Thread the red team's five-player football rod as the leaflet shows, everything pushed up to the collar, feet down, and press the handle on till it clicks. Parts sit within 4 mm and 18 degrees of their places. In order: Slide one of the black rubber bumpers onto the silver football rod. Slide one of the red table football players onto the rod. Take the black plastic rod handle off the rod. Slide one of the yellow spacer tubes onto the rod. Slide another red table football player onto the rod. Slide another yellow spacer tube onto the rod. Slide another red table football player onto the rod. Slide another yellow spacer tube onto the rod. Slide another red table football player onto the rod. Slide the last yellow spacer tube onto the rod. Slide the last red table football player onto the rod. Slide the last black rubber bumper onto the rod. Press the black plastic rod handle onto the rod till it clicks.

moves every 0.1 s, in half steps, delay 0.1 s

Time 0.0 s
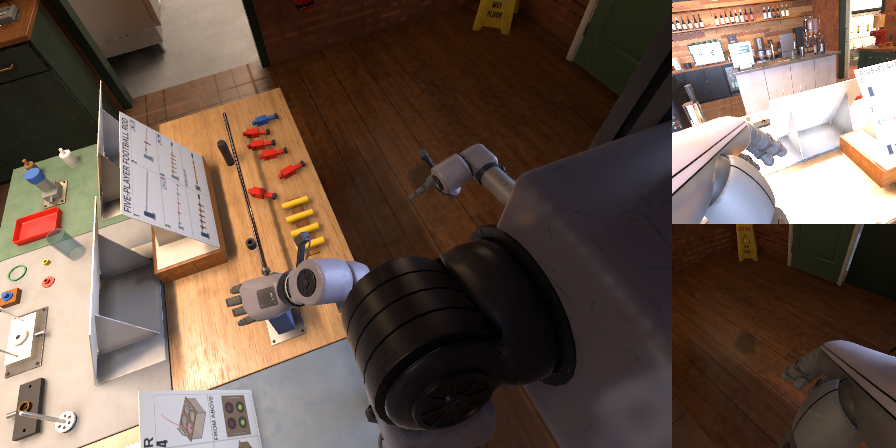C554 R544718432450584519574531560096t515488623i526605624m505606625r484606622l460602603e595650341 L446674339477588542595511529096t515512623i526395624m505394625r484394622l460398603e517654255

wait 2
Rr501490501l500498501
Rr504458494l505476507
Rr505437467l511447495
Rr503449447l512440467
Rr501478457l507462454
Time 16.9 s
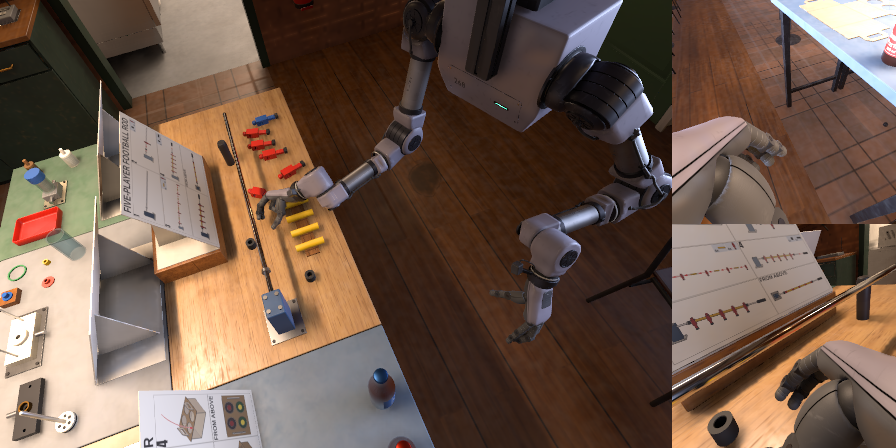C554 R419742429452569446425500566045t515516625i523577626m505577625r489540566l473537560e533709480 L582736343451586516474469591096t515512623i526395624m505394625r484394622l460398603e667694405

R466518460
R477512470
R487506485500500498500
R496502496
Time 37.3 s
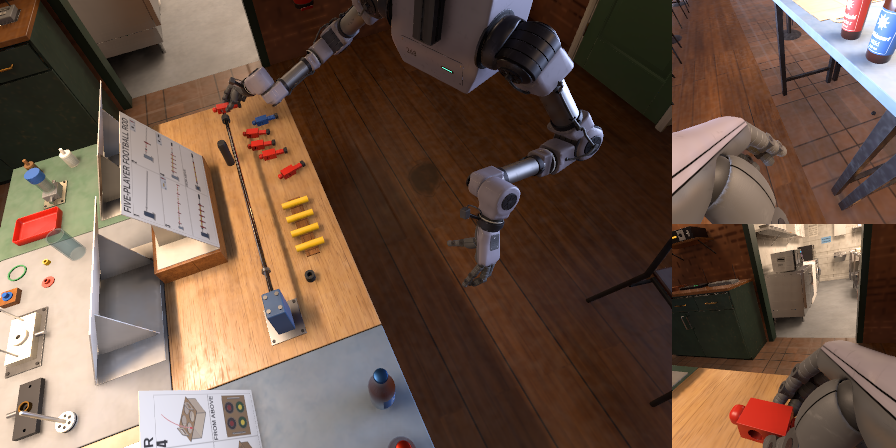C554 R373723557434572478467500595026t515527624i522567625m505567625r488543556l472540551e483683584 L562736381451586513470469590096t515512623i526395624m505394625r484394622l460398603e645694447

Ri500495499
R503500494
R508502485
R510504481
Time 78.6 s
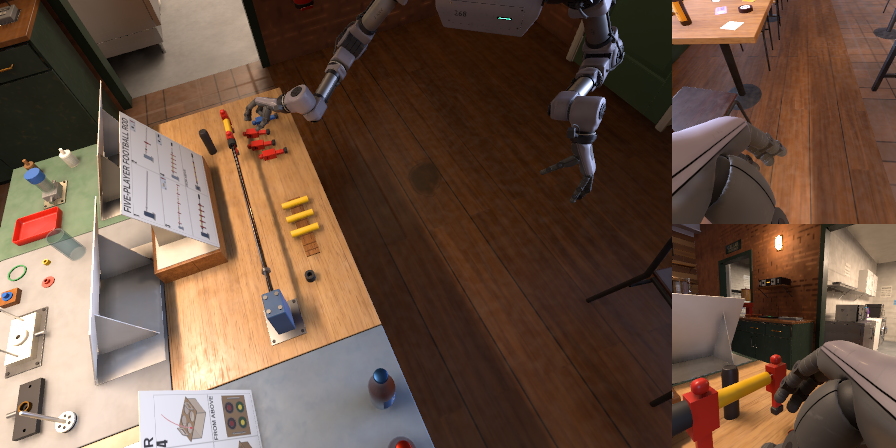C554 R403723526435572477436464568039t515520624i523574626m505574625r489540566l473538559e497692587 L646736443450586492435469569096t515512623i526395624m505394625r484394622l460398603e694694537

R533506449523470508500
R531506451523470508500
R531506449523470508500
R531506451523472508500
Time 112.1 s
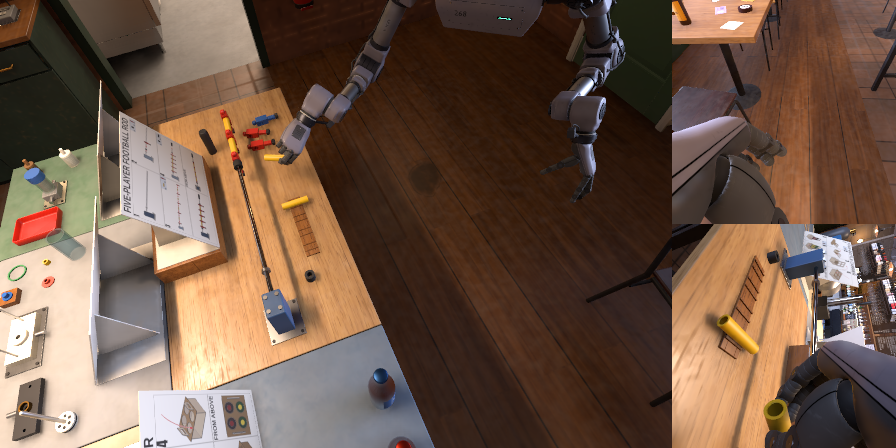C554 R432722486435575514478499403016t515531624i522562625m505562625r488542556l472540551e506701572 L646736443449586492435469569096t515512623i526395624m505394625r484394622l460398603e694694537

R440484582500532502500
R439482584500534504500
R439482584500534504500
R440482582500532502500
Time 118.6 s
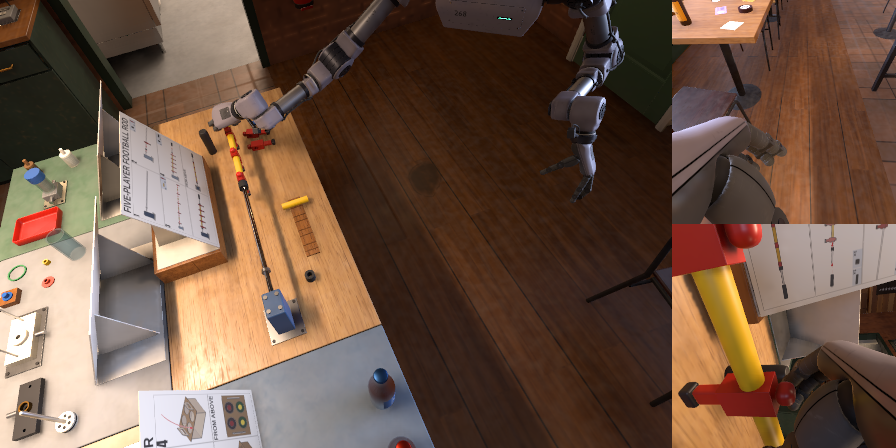C554 R378719527472571565406493467044t515517625i523576626m505576625r489540566l473537559e482682548 L647736443450586492435469569096t515512623i526395624m505394625r484394622l460398603e694694537

R515464508481518510500
R518490504477524512500
R522502502477526514500
R522504502476526516500
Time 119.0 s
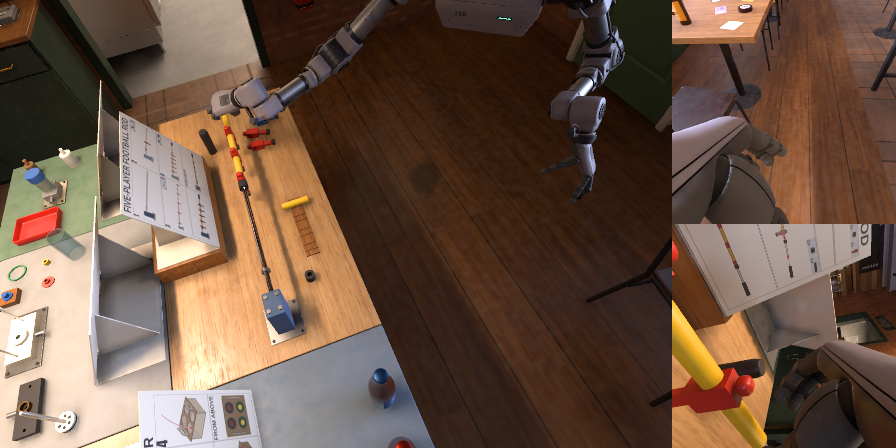C554 R382712528475578557403481484044t515517625i523576626m505576625r489540566l473537559e482683555 L646736443450586492435469569096t515512623i526395624m505394625r484394622l460398603e694694537

R522504504475526514500
R520504502475526514500
R520504502477526514500
R522506502475526514500
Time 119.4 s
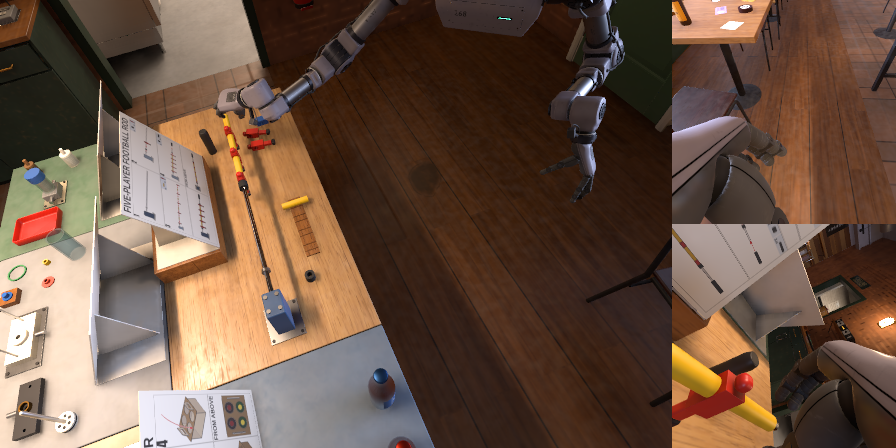C554 R386713528476585546405469508044t515517625i523576626m505576625r489540566l473537559e484686558 L646736443450586492435469569096t515512623i526395624m505394625r484394622l460398603e694694537

R522506504477524514500
R520508504477524514500
R520510502475526514500
R522510502475526514500
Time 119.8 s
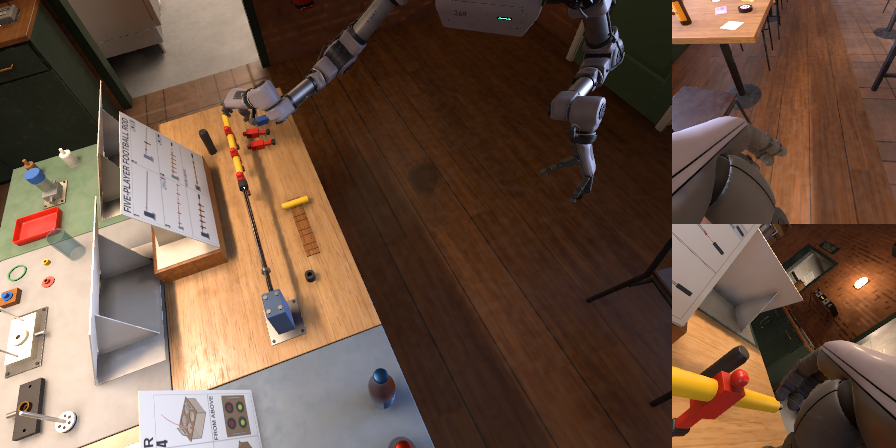C554 R391714528474590536412463528044t515517625i523576626m505576625r489540566l473537559e485687560 L646736443450586492435469569096t515512623i526395624m505394625r484394622l460398603e694694537

R522510502475526514500
R522514502477526514500
R522516502477524514500
R522516502477524514500
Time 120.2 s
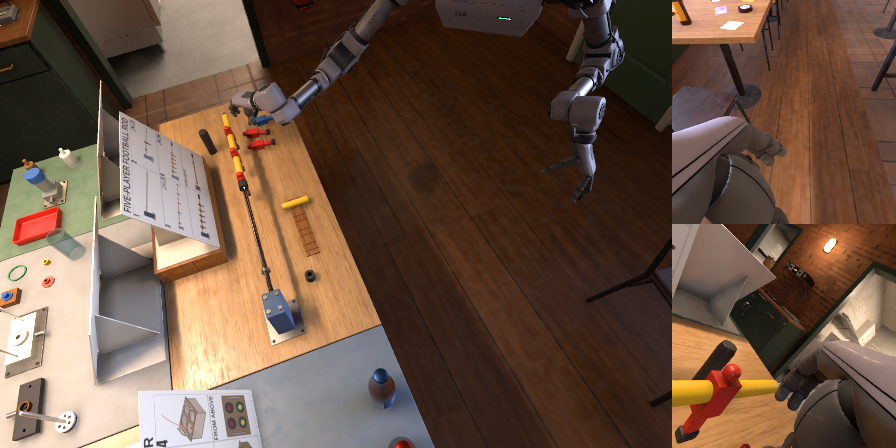C554 R395717529470592524424462552044t515517625i523576626m505576625r489540566l473537559e488689561 L646736443450586492435469569096t515512623i526395624m505394625r484394622l460398603e694694537

R522516504475526514500
R522518502475526514500
R522520502477524514500
R524524502477524512500
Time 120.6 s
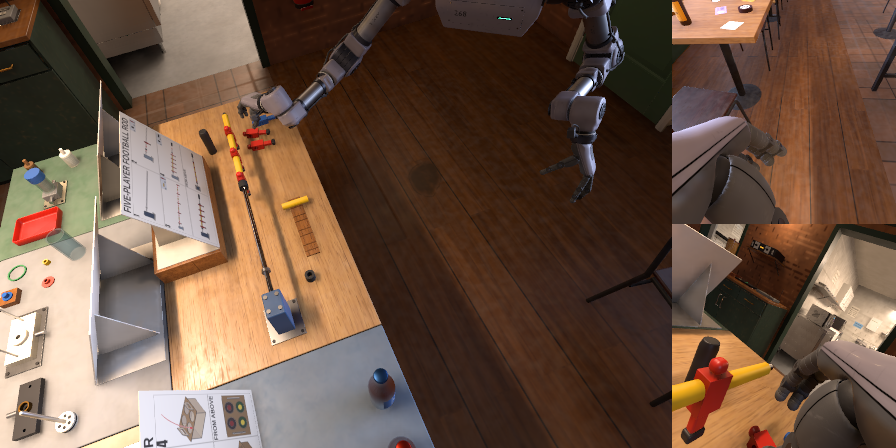C554 R400720529463592512440466572044t515517625i523576626m505576625r489540566l473537559e490692563 L646736443450586492435469569096t515512623i526395624m505394625r484394622l460398603e694694537

R524524502475524514500
R522524502475526514500
R522526502475526514500
R522528502477524514500
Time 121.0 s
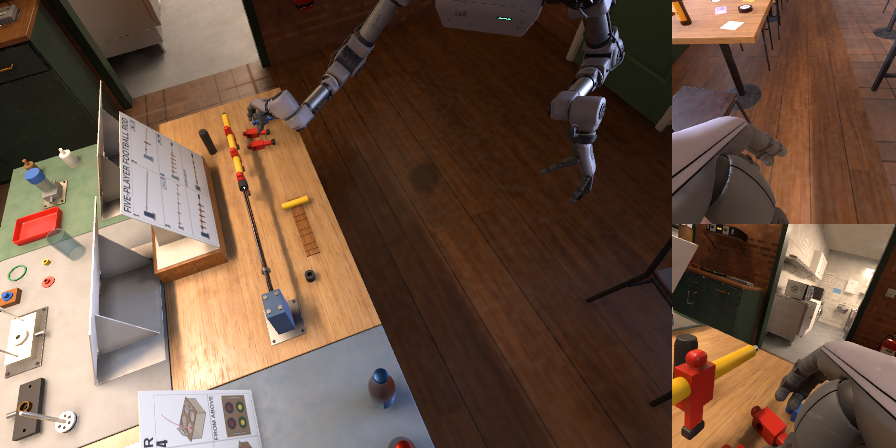C554 R405726529454589502460477589044t515517625i523576626m505576625r489540566l473537559e494695564 L646736443450586492435469569096t515512623i526395624m505394625r484394622l460398603e694694537

R524528502477524514500
R524526502475526514500
R520530500477524512500
R512534499479522512500
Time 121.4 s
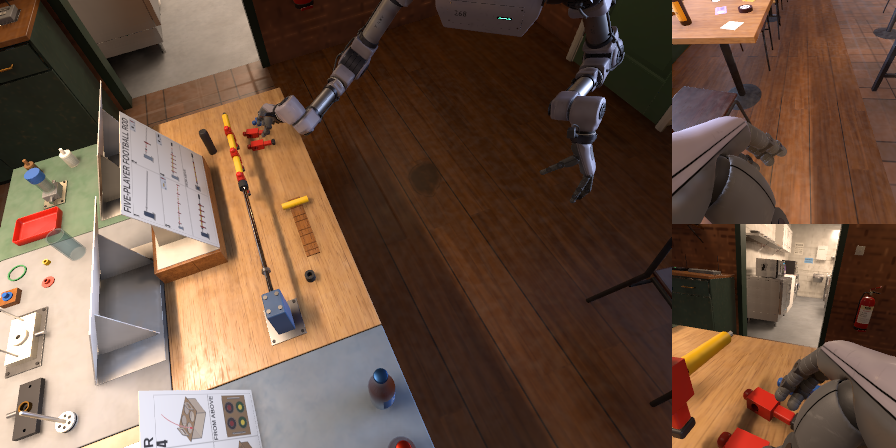C554 R409731529445584496477489597044t515517625i523576626m505576625r489540566l473537559e497697565 L647736443450586492435469569096t515512623i526395624m505394625r484394622l460398603e694694537

R498536498485516509500
R486534499492508503500
R486522499
R496508500
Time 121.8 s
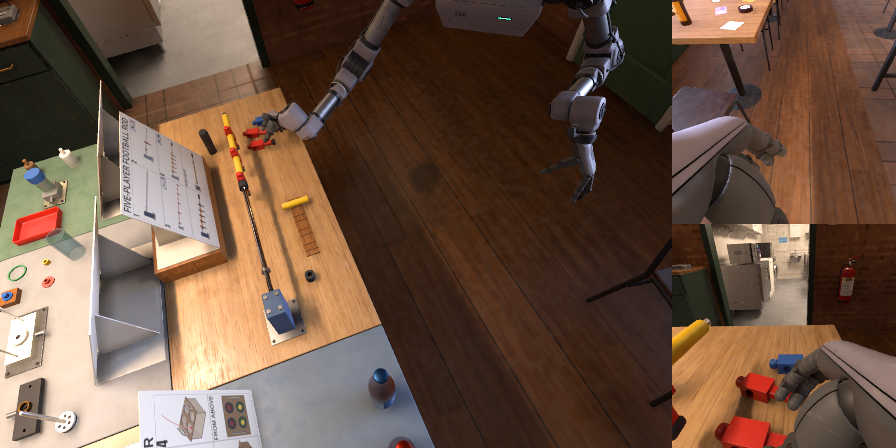C554 R409739529439579494490500599044t515517625i523576626m505576625r489540566l473537559e499698561 L646736443450586492435469569096t515512623i526395624m505394625r484394622l460398603e694694537

hold
hold
R494506501500494500500
R488514501500490500500
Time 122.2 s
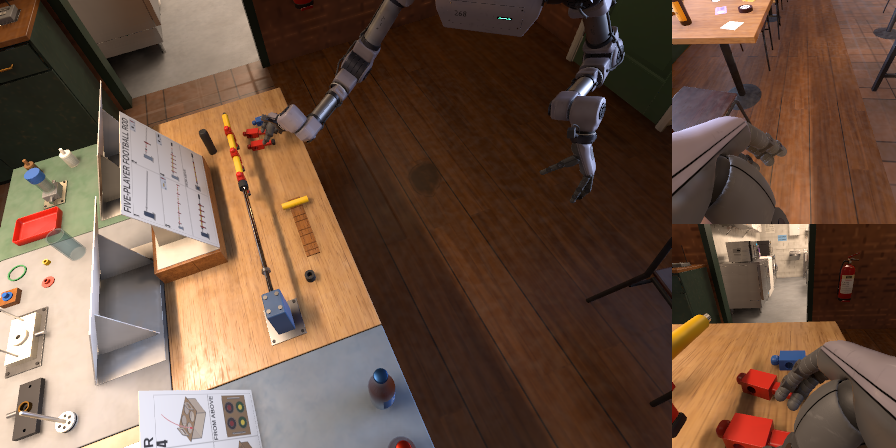C554 R408740528440579493489500599044t515517625i523576626m505576625r489540566l473537559e499698562 L646736443450586492435469569096t515512623i526395624m505394625r484394622l460398603e694694537

R484522502500490500500
R480528500500492502500
R480526498
R484524496500498500500
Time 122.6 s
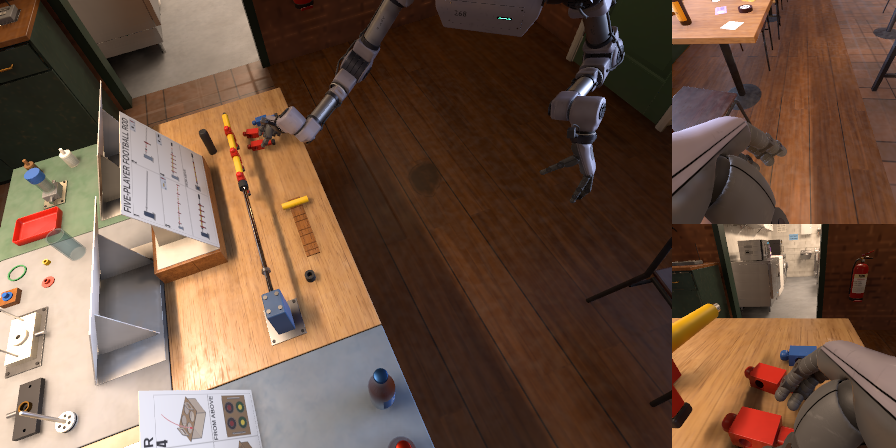C554 R404745529440579490483500599044t515517625i523576626m505576625r489540566l473537559e499698560 L646736443450586492435469569096t515512623i526395624m505394625r484394622l460398603e694694537

R490514497
hold
hold
hold
